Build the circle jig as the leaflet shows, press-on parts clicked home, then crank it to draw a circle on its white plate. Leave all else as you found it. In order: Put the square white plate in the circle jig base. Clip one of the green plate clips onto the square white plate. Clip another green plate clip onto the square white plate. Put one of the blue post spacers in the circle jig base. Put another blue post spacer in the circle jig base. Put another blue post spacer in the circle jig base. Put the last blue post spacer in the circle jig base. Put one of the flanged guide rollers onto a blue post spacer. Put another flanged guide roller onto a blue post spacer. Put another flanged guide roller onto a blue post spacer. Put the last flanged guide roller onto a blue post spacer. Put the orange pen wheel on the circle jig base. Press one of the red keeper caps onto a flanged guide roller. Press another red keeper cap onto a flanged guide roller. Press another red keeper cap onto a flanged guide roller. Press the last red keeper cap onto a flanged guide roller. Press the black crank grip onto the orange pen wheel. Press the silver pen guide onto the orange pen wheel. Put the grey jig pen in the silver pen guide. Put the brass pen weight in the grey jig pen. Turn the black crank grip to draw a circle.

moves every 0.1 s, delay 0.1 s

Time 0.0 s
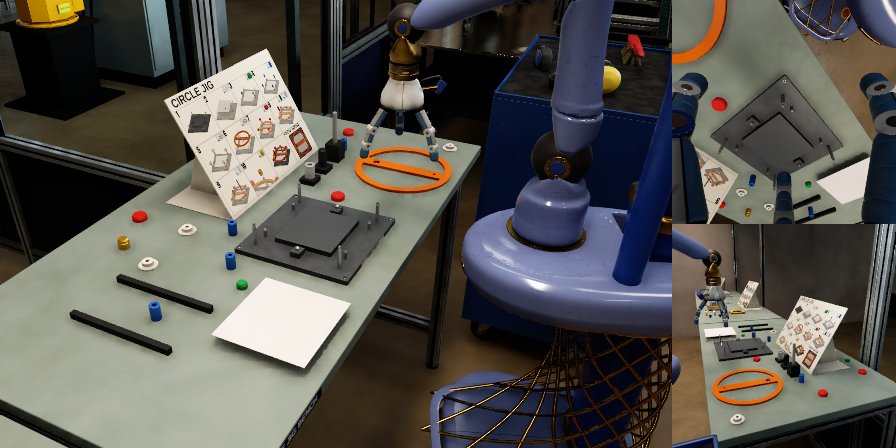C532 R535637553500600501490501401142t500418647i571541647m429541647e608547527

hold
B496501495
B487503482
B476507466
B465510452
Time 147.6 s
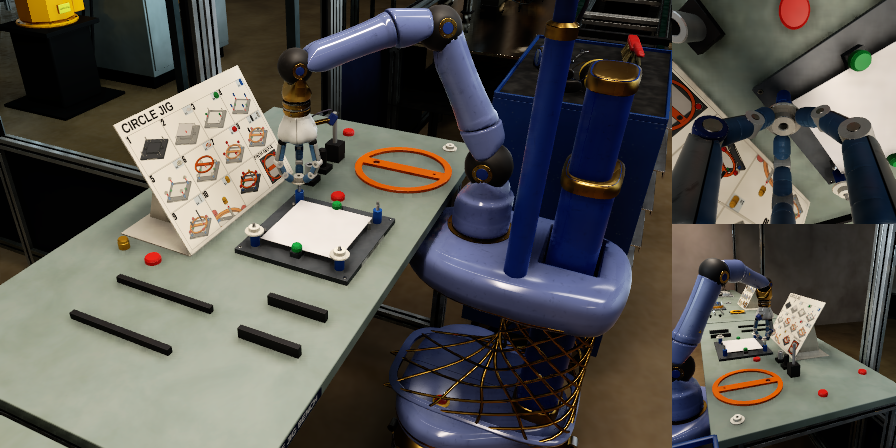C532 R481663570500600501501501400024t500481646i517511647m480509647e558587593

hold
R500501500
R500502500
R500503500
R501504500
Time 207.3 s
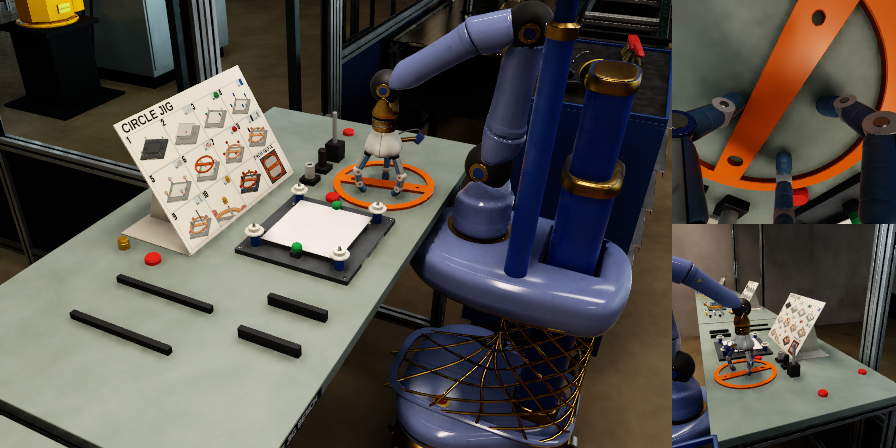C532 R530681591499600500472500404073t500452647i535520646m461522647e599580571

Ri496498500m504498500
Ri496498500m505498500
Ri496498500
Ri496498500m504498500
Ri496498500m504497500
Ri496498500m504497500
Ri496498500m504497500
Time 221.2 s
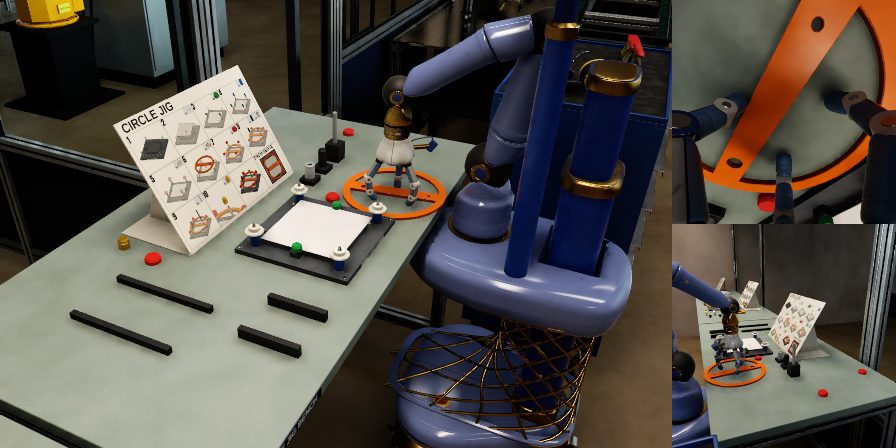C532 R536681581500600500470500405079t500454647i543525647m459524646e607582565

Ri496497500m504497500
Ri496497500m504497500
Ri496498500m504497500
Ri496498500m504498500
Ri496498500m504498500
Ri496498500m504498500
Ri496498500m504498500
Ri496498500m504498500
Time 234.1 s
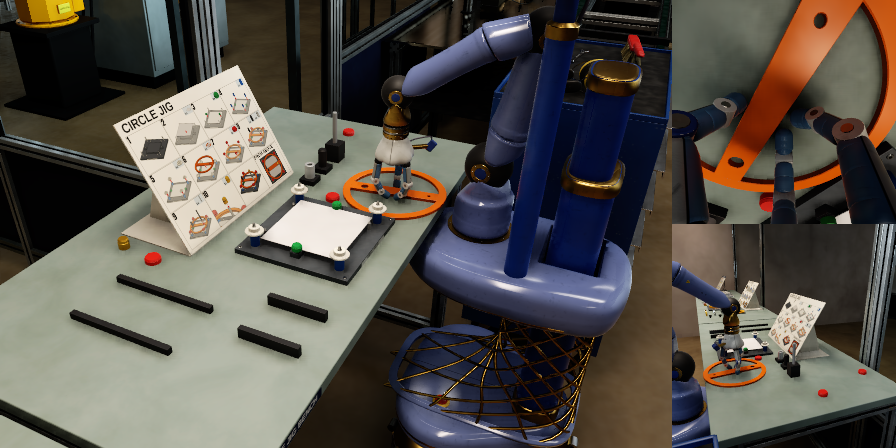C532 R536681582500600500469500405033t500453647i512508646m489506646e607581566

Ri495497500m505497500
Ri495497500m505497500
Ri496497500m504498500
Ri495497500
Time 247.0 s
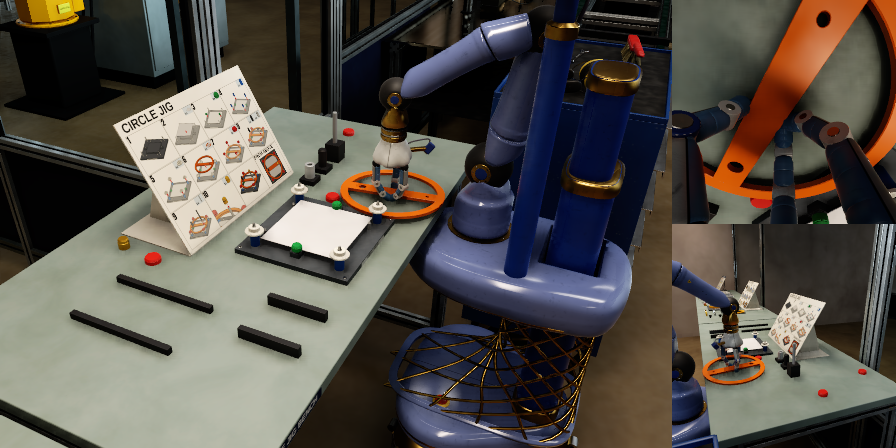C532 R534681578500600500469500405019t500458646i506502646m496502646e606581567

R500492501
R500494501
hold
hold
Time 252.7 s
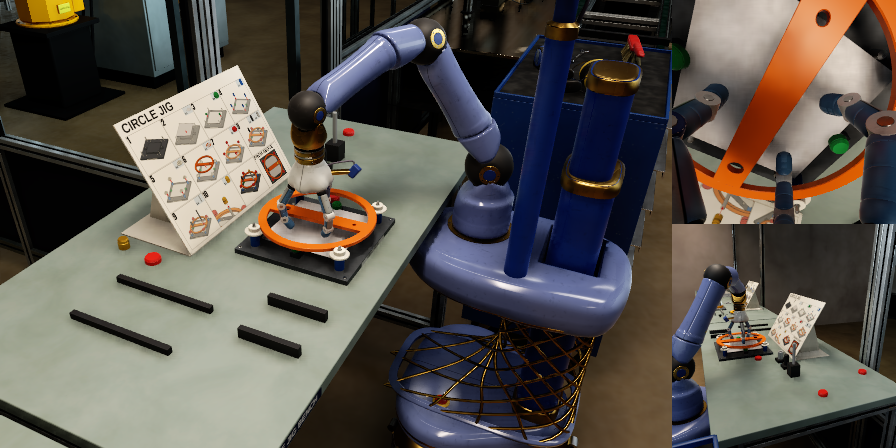C532 R489671533502600504456504410088t500437647i540523646m460523647e548591582

R500482500t500505500
R501478500t500505500
R501481500t500505500
R500490500t500505500
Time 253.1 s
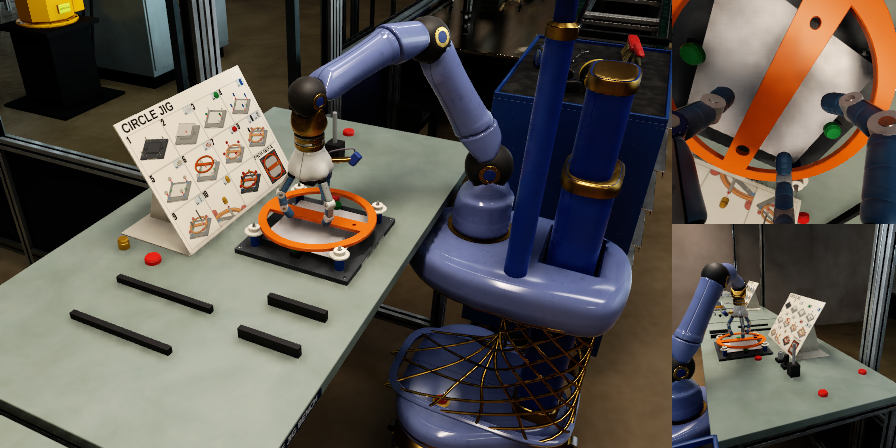C532 R489664533502600504456504410085t500443646i541523646m459524647e550590582

Rt500504500
Rt500504500
Rt500505500
R500499501t500501500i499500500m501499500
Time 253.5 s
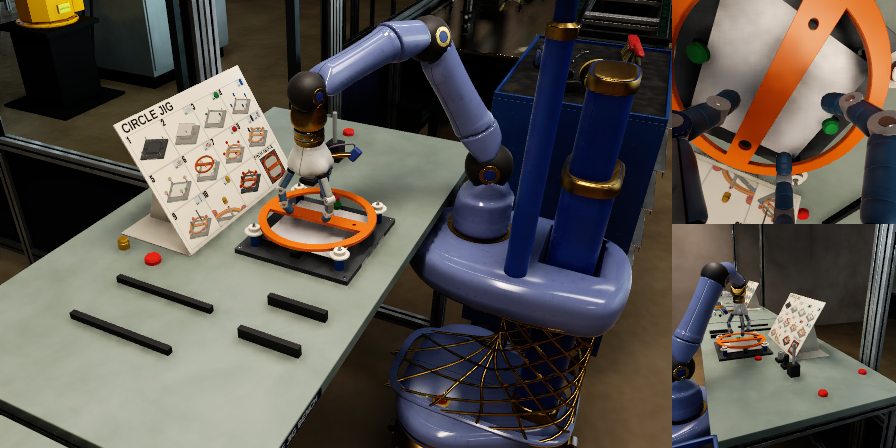C532 R489662533502600504456504410081t500448646i541523646m459524647e550590582

R502499511499499500500t500506500i494497500m506497500
R506499526499498501500t500510500i490494500m510494500
R509498538499498501500t500512500i490494500m511494500
R510497543499497500500t500512500i490494500m510494500
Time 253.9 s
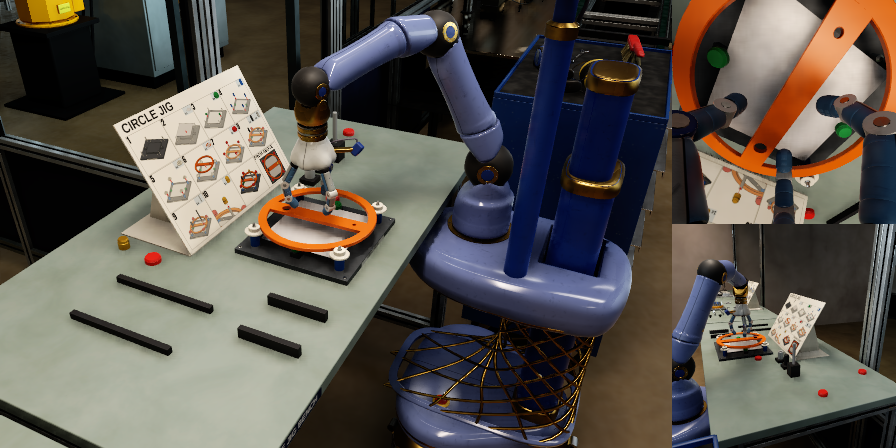C532 R491662541501600503458503409067t500456647i534520646m465520647e555588584

R510497545499497500500t500512500i496498500m505497500
R510497546500497500500t500505500i496498500m504497500
R510499546500497500500t500505500
R510501546499497500500t500503499i495497499m506497498
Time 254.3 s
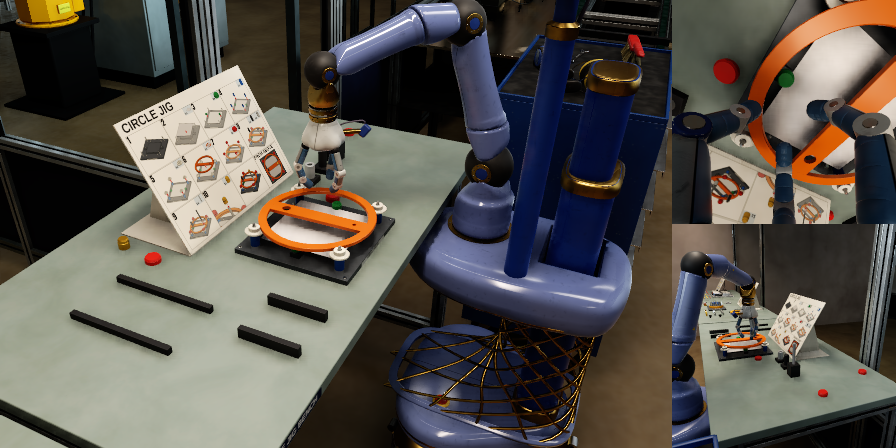C532 R496661561500600501462501407048t500467647i528516646m473516647e569582587

R509507541500497500500t500501500i500499500m501500500
R508516534500497500500t500501500i500500501
R505523523i501500501
R503526511500498500500
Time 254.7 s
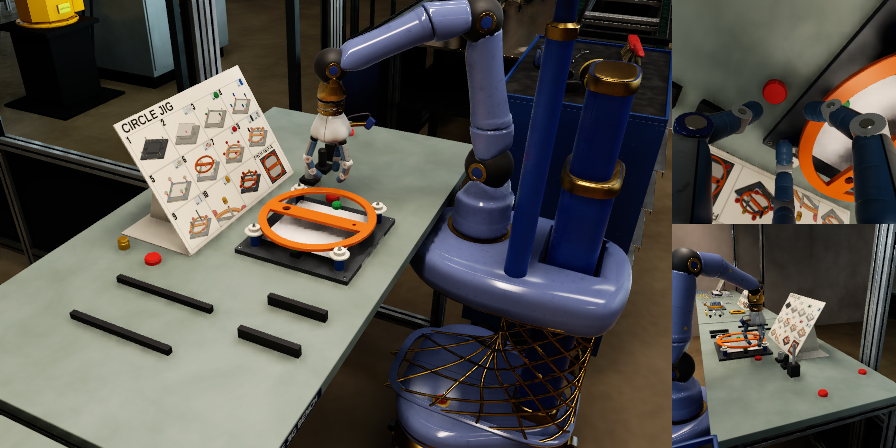C532 R499666577500600500467500406044t500469646i526515647m475515647e577580586

R501519504
R501507501
hold
hold
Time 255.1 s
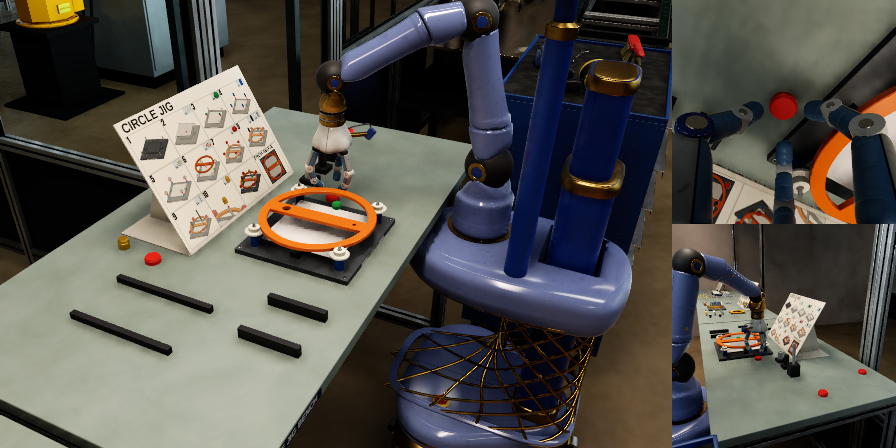C532 R500672579500600500468500405044t500470646i526515647m474515647e576581587

R500510500
R500521500
R500521501
R500516500
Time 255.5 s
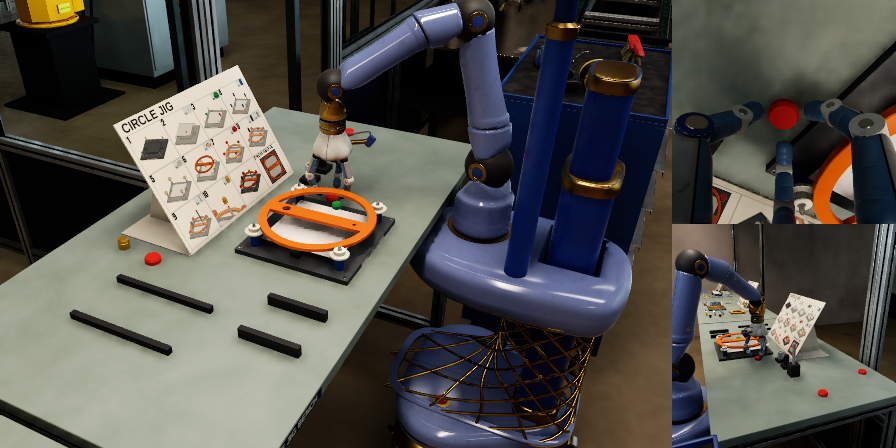C532 R500678579500600500468500405044t500470646i526515647m474515647e574581589

R500509500
R500503500
hold
Rt500502500i497499500m502499500
Rt500504500i495498500m504497500
Rt500504500
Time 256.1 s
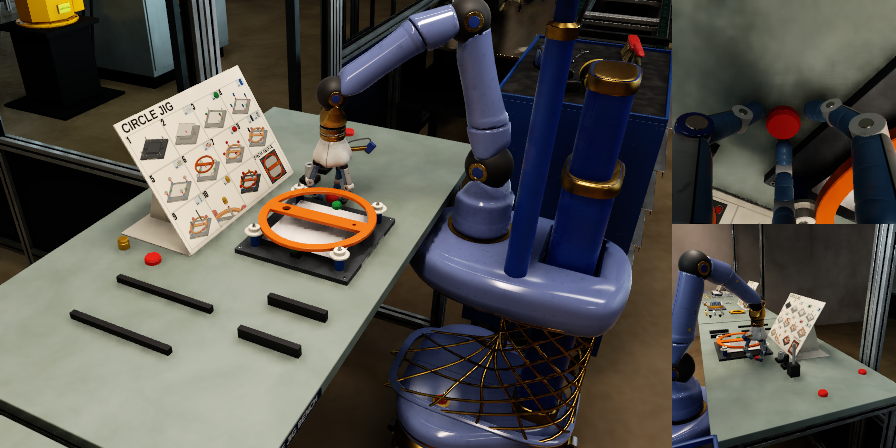C532 R500681579499600500468500405044t500470646i526514647m474515647e572582590

Rt500504500i495498500m504498500
Rt500504500i495498500m504498500
Rt500504500i496498500m504498500
Rt500504500i496498500m504498500
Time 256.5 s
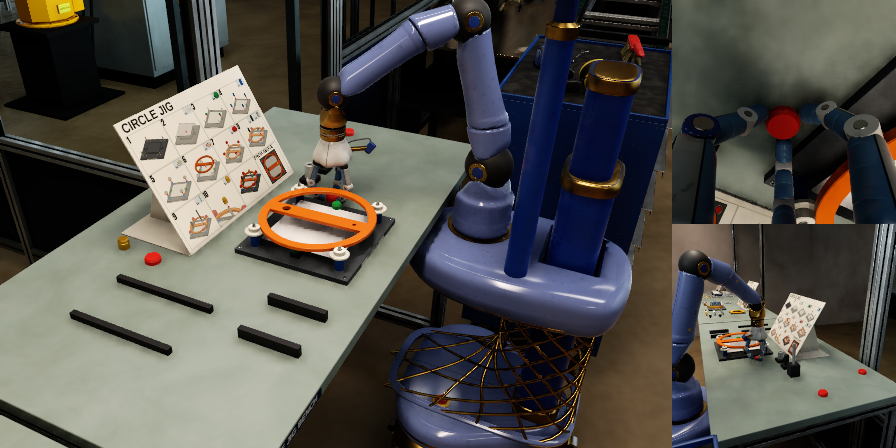C532 R500681579499600500468500405033t500475646i521512647m478512646e572582590

Rt500501500i499499500m501499500
Rt500504498i494496497m506496497
Rt500508496i488493494m511493494
Rt500511495i486492493m514492493
Rt500510496m513493494
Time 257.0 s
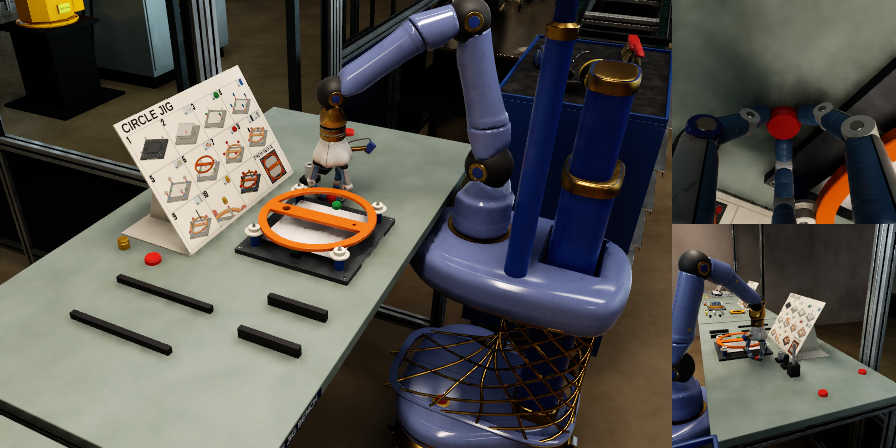C532 R500681579499600500468500405029t500477646i519511646m481511646e572582590

hold
hold
R500491500
R500481500
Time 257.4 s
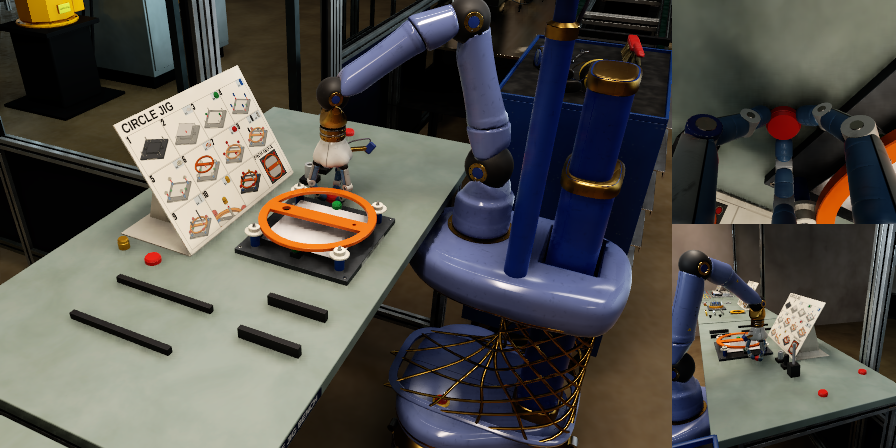C532 R500681579500600500468500405028t500478646i519511646m481511646e572582590

R499472499
R495467498
R485467493500501500500
R475472488
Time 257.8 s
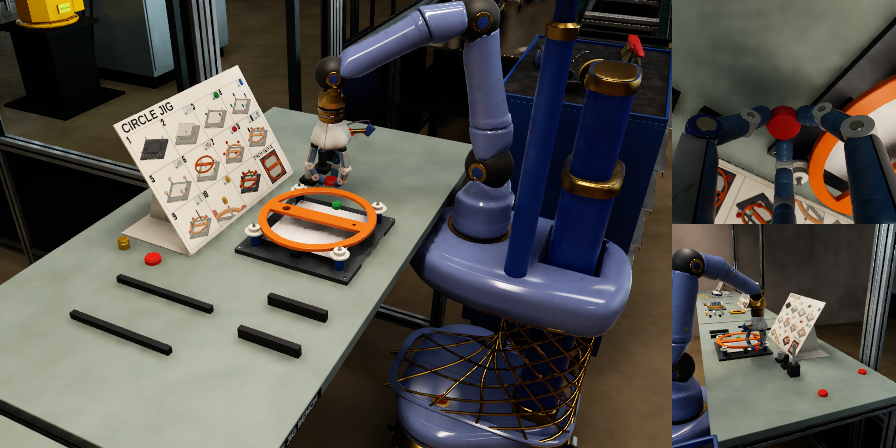C532 R498668579499600500468500405028t500478646i519510646m481511646e576581587

R469484486
R467496485
R471503487e466514514
R478504490
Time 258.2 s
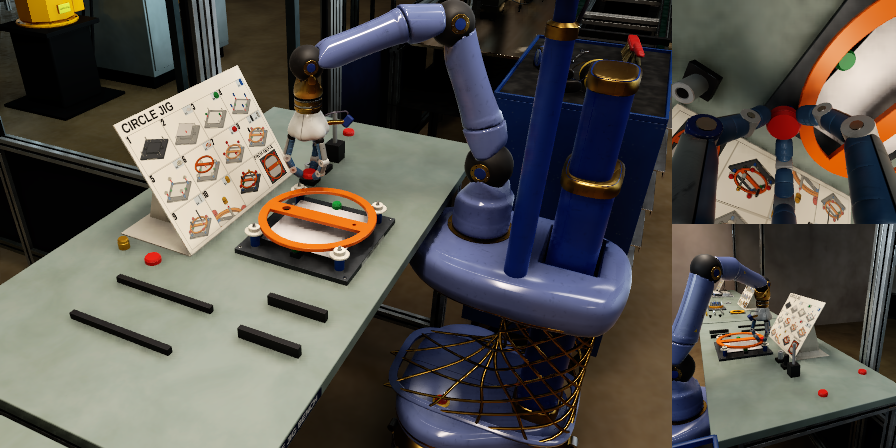C532 R485662572500600500467500406028t500478646i519511646m481511646e564584592

R488502494
hold
Ri487494494m511492494
hold
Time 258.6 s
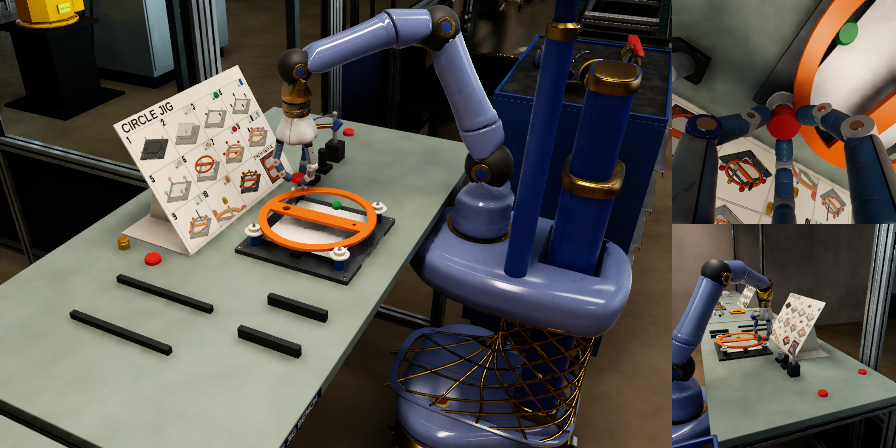C532 R480663570499600500467500406028t500478646i519511646m481511646e557588595

R500500500
R500501500
R501503500
R501504500
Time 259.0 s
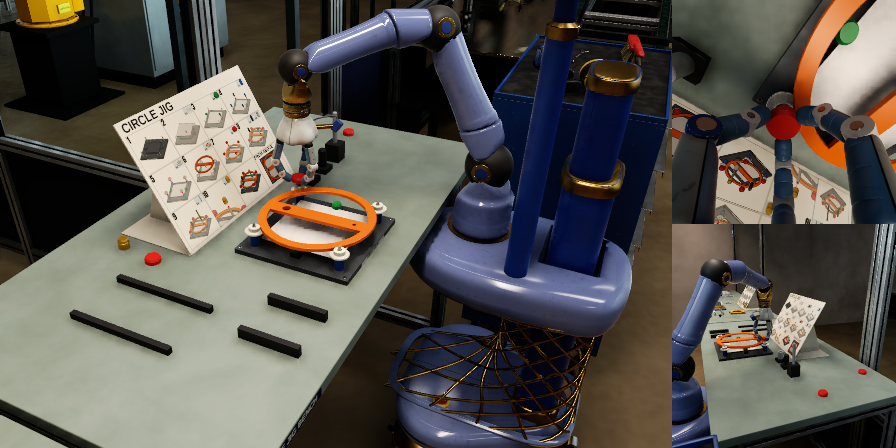C532 R480664570499600500467500406028t500478646i518511646m481510646e557588595

R500504500
R500504500
R500504500
Ri488493495m512494495
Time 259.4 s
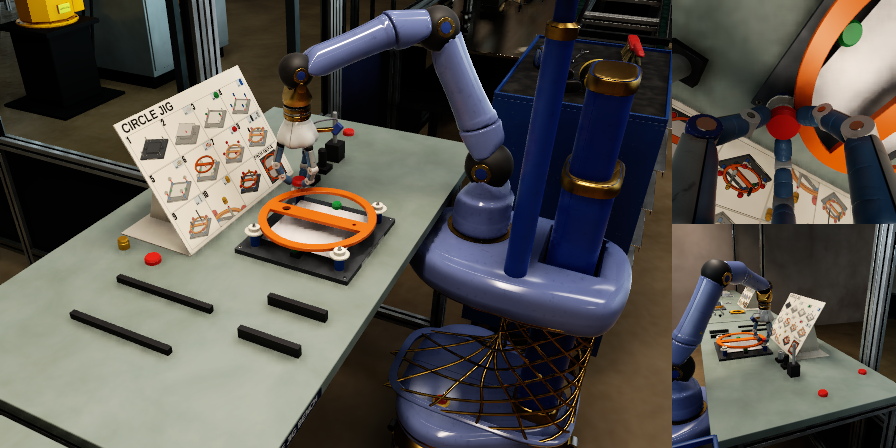C532 R481666570499600500467500406028t500478646i518511646m481510646e557588595

R500501500
hold
hold
R500502500t500512495i485491492m515492493
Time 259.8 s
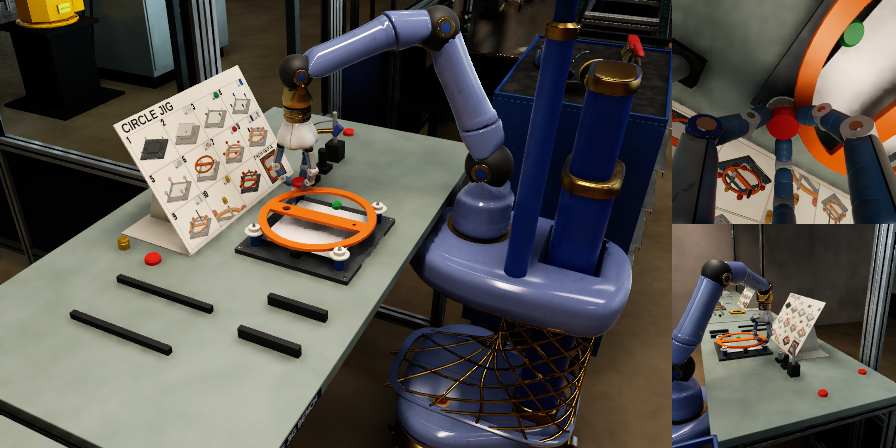C532 R481666570499600500467500406028t500478646i519511646m481511646e557588595

R500504500t500516493i480488489m520489489
R500505500t500517492i479488488m521488488
R500506500
R500506500m520488489
